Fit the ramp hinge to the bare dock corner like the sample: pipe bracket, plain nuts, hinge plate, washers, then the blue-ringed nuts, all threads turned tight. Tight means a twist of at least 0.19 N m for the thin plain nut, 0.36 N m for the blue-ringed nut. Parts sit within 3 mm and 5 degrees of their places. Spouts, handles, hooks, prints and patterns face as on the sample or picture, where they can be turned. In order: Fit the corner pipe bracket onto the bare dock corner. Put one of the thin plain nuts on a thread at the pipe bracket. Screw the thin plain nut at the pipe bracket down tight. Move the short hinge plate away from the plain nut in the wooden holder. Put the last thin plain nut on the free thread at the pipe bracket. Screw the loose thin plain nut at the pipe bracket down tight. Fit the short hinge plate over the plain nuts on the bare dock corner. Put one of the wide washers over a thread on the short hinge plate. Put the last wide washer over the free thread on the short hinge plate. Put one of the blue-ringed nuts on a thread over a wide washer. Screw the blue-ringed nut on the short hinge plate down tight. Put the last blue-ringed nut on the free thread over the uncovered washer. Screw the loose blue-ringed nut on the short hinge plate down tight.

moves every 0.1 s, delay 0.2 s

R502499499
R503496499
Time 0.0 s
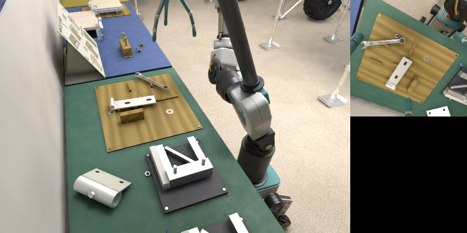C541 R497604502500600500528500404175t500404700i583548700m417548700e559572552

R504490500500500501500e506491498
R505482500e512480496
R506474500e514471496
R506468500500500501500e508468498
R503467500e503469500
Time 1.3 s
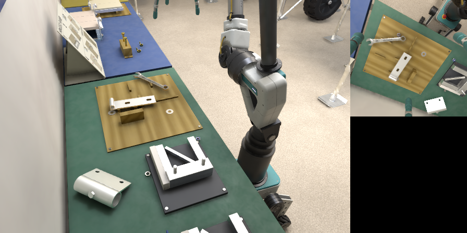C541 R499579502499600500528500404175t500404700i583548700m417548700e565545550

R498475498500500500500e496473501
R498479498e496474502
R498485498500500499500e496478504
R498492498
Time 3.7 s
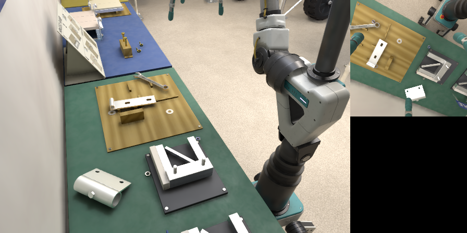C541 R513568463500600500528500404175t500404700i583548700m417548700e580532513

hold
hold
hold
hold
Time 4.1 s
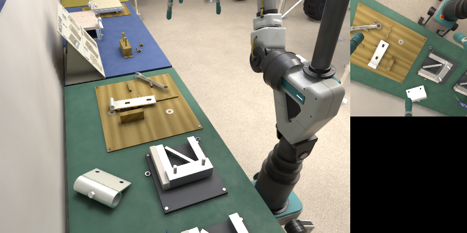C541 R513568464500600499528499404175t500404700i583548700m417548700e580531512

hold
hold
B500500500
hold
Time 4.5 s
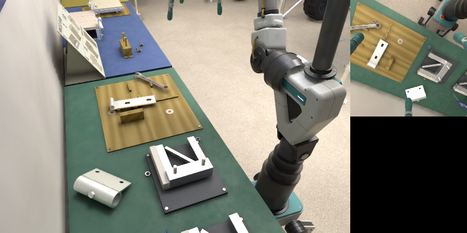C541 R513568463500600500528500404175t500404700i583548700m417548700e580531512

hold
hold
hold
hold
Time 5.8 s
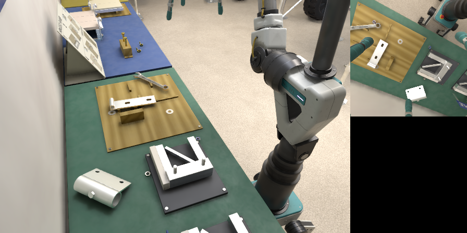C541 R513568463500600500528500404165t500432705i586550699m414550699e580531512

Rt500529499
Rt500529497
Rt500528495
Rt500526494
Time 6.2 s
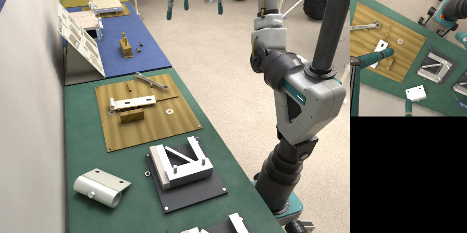C541 R513568463500600500528500404139t500471704i586550699m414550699e580531512

Rt500518495
hold
hold
hold
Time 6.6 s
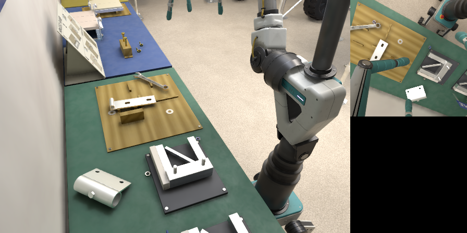C541 R513568463500600500528500404121t500498698i586550699m414550699e580531512

R502499498
R503498498
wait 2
R502498499
hold
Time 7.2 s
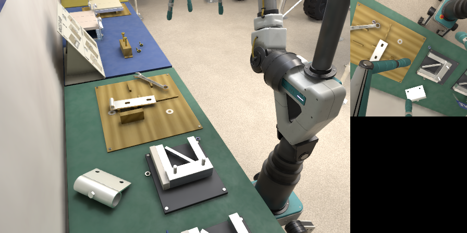C541 R514568463500600500528499404121t500498698i586550699m414550699e581531511

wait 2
R502498500
R502497503498502501500
R501496507496504502500
R501495512494505503500
R500494516493506503500
R500493520491508503500
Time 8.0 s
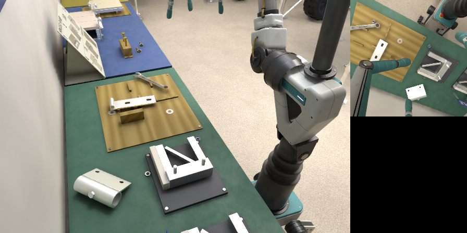C541 R514567464499600497525497403121t500498698i586550699m414550699e582533514

R499492524489510504500
R499492527487511504500e507525532
R499493531485512504500e507529535
R499495533484513504500e506534537
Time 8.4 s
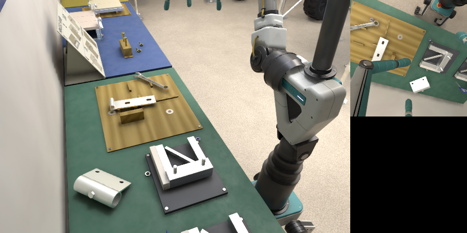C541 R512565471494599485516487402121t500498698i586550699m414550699e585538523

R498496535482513503500
R497497536480514503500
R494500536478514502500
R492503536477513501500
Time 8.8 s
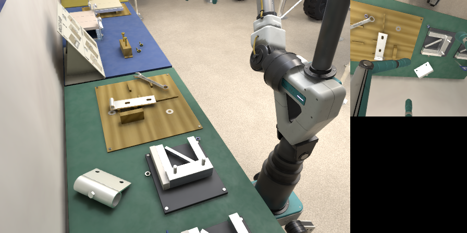C541 R511563482486593467502467406121t500498698i586550699m414550699e588551535

R490506534476512500500e493555536
R487508531475512498500e487558533
R484510527474511497500e482562530
R480511522473509495500e476563525
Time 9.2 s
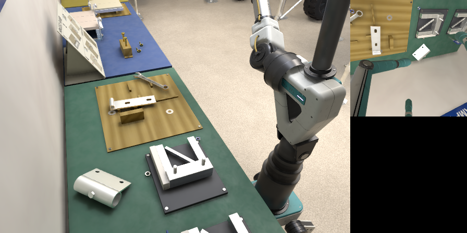C541 R507564493479580444488441420121t500498698i586550699m414550699e587569548

R476512515473507494500e470562519
R472512507473505493500e463560513
R468510498474502491500e457559507
R466507488475500490500e448554500
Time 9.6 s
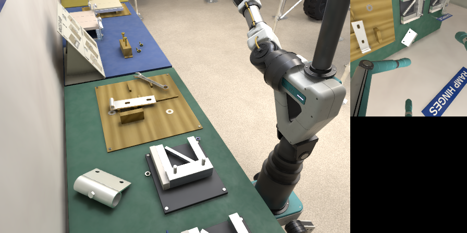C541 R499567500476560423476420445121t500498698i586550699m414550699e578590555

R464502478476497489500e442547494
R463498466478495488500e438543486
R463491456481493488500e435533479
R465485445484491487500e434523471
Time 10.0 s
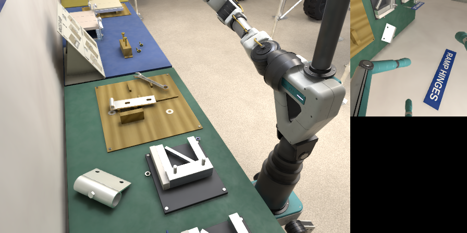C541 R487568494483537409465411471121t500498698i586550699m414550699e559607553

R464484434488491487500e432512465
R459491422493491486500e434505459
R453506410499492487500e437500454
R449523399505494488500e440496450
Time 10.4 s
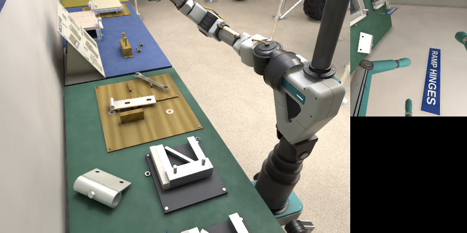C541 R475563475497521402453414483121t500498698i586550699m414550699e535613541

R451539391511495489500e444493446
R459550387516494490500e450489443
R470558389520493492500e454484440
R482563395523492494500e461481440
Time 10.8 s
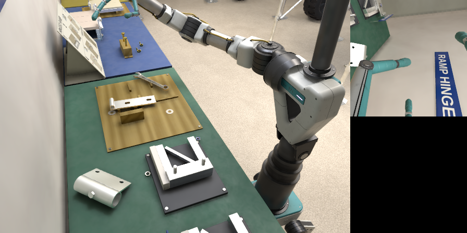C541 R458572439510527404442423472121t500498698i586550699m414550699e515611522

R492565404524492496500e467480441
R498564414525492498500e473478441
R503561424525492500500e479476442
R505558434526493502500e484474443
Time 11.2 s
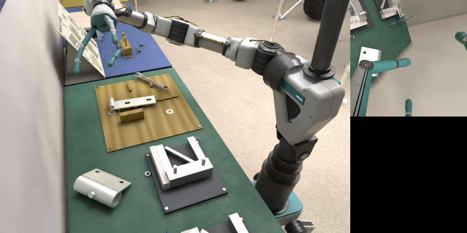C541 R452596404522551417441439447121t500498698i586550699m414550699e502603500

R506554445526495504500e487474444
R505550455526496506500e492475447
R503544465525496508500e497475451
R501539473524497509500e499477453
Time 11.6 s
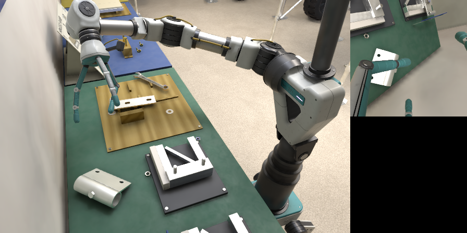C541 R454618383527574439448458426121t500498698i586550699m414550699e498594481

R499533480523498509500e501478454
R497527486521498509500e503480457
R496522491520498510500e506481462
R495517494518499510500e506483465
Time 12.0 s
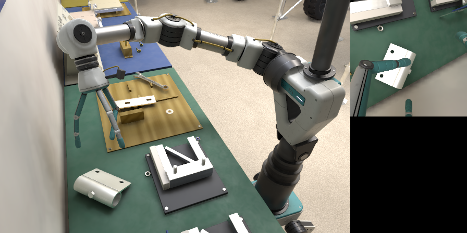C541 R453634375521591463454476414121t500498698i586550699m414550699e498585465

R494512497516499510500e506485469
R493508499514500509500e506486471
R493505501512500508500
R494502501511500507500
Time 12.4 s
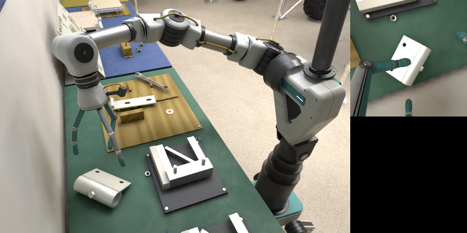C541 R450640375511598484458490410121t500498698i586550699m414550699e501579454

R496501501509500506500
R497500501507500505500
R498499501505500504500
hold
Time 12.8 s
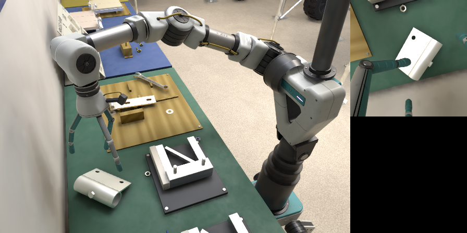C541 R447642376503600496458498409121t500498698i586550699m414550699e502576448

hold
hold
R501505500
R502513500e497505500
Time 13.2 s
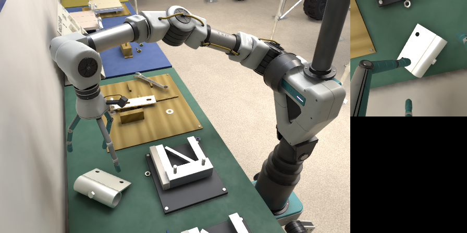C541 R446642376500600500458499409121t500498698i586550699m414550699e503576447

R502526501
R502535501
R502541502
R502543501
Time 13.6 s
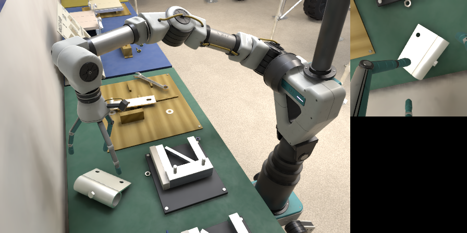C541 R446648377500600500458500409121t500498698i586550699m414550699e502578448

R502544501
R502543500
R502540500
R502534500
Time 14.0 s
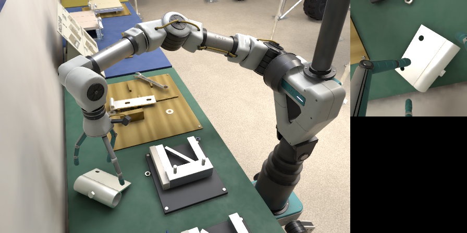C541 R447663377500600500458500409121t500498698i586550699m414550699e499584450

R502525500
R501516500
R501508500
R501503499
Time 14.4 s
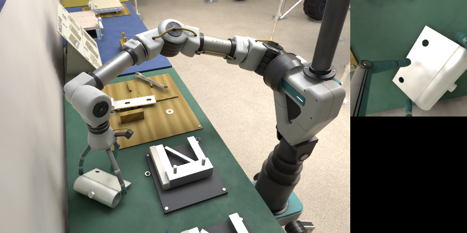C541 R447675377500600499458500409121t500498698i586550699m414550699e498589451

hold
hold
hold
Ri495497500m505497500
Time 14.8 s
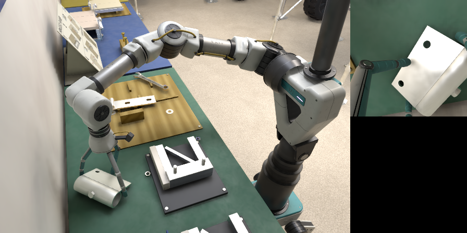C541 R447677377500600499458500409121t500498698i586550699m414550699e498589450

Ri490494503m510494503
Ri475485507m525485507
Ri475486506m525485506
Ri474488506m526488506
Ri476495505m524496505
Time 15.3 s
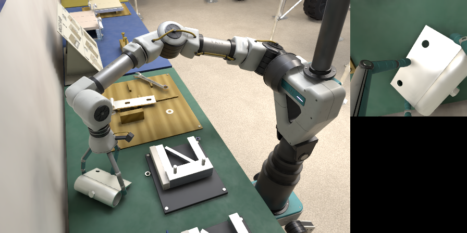C541 R447676377500600499458499409105t500498698i578539701m422539701e498589450

Ri476498505m524499505
Rm524499504
Ri476497504m524497504
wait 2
R502495500
R503490500
R503481499
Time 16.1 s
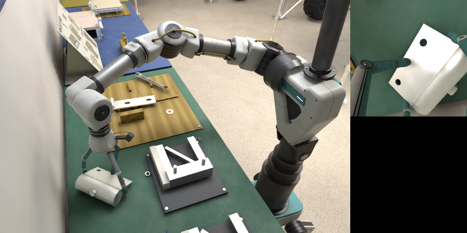C541 R447676377500600499458499409105t500498698i578539701m422539702e498589451

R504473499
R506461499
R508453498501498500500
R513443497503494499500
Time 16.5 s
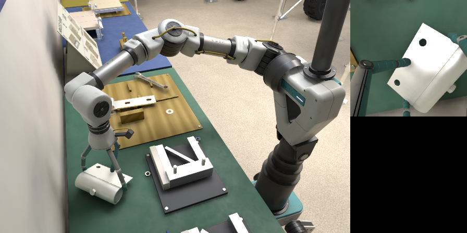C541 R447670377500600500458500409105t500498698i578539701m422539702e499585451

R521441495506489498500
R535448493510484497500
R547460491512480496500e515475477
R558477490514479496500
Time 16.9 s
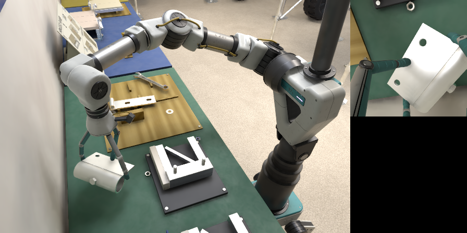C541 R452652377501600504466504406097t500498698i571538703m428538703e503576447

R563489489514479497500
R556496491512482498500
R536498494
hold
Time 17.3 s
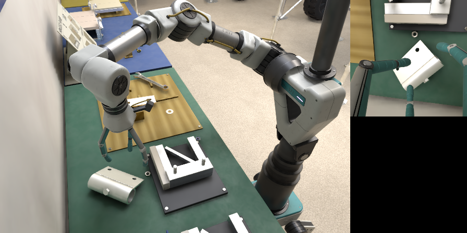C541 R472644375502598520491520403075t500498698i554535706m446535706e508568441

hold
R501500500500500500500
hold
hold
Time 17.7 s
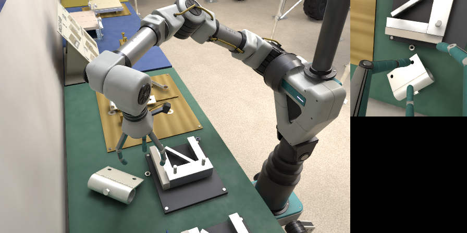C541 R477644374501597524497525403075t500498698i554535706m446535706e509567440

Ri507501497m493501497
Ri525511494m474511494
Rm476511495
Ri516508497m484508497
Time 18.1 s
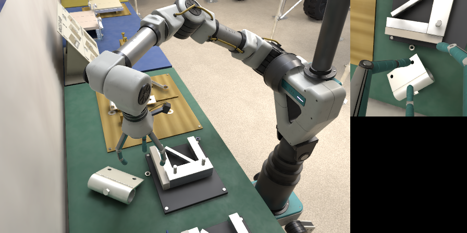C541 R477644374501597524497524403080t500498698i559536704m441536704e509567440

Ri510505498m490505498
Ri507504498m493504498
hold
hold
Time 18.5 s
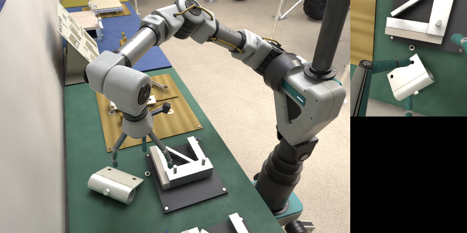C541 R477644374501597524497524403117t500498698i583548699m416548699e509567440

Ri501500500
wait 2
R495499502499502500500
R486499505497504500500
R470500511493510501500
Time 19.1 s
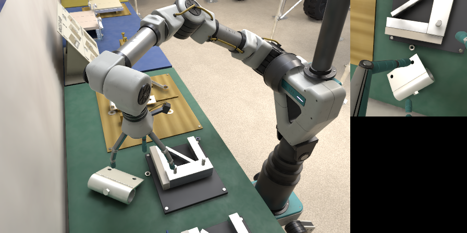C541 R477644374501597524497524403121t500498698i586550698m414550698e509567440

R458504516489516502500
R455513518485522504500
R461522517483525505500
R475526512486520504500
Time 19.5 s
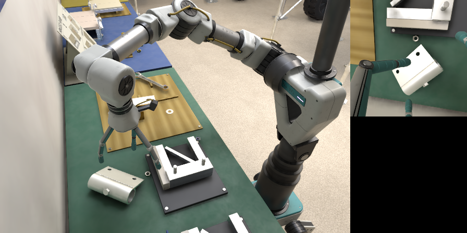C541 R464646378502599513480513403121t500498698i586550698m414550698e505570448

R488522506491513503500
R497513501496506502500
hold
hold
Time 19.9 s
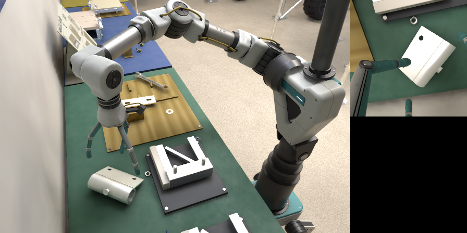C541 R457654380500600500462500408121t500498698i586550698m414550698e502575458

R502499499
hold
R501500499
R501504500
R501510500
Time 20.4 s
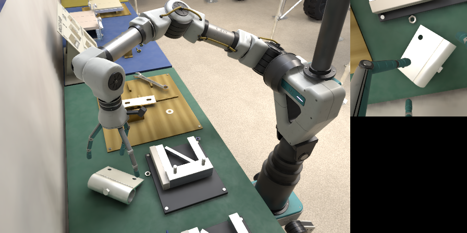C541 R457654380499600499461499408121t500498698i586550698m414550698e502575459

R501520500
R501529499499500500500
R501536499
R501538499
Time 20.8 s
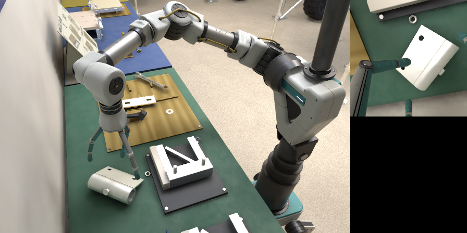C541 R457660380499600499461499408121t500498698i586550698m414550698e501577459

R501534499
R501528499
R501520499
R502513499
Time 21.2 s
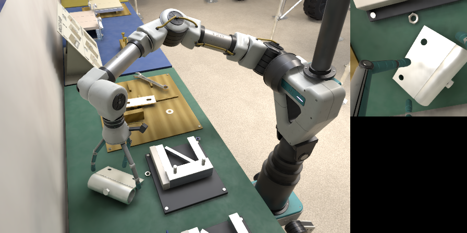C541 R457673380500600499461498408121t500498698i586550698m414550698e499583459

R502506499
hold
hold
hold
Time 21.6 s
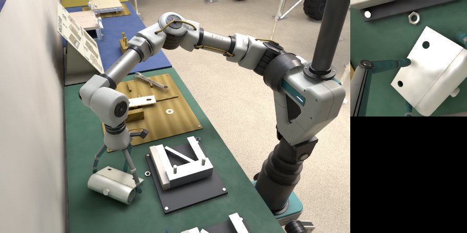C541 R457677380499600498461498408121t500498698i586550698m414550698e498585459

Ri493496501m506496501
Ri482490506m518489506
Ri475486507m525485507
Ri475486506m525486506
Ri474490506m527490506
R501500500i475494505m526495505
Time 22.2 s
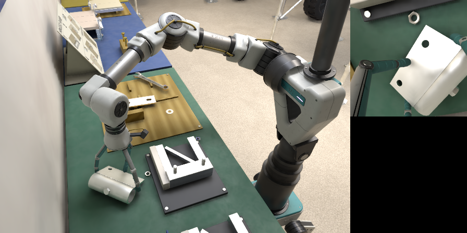C541 R457676380499600498461498408106t500498698i578541701m422540701e498585459

Ri475497505m525497505
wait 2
R501496499
R501491499
R501482499
